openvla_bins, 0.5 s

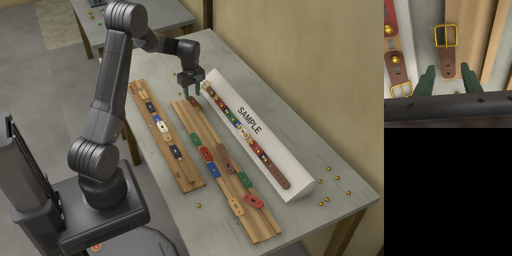R 1 -144 1526, 5 71 70, -86 39 -33, 43. Base. Camera 1020, -5 -71 -70

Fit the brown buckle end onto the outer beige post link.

130 142 141 128 132 132 99 128 128 128
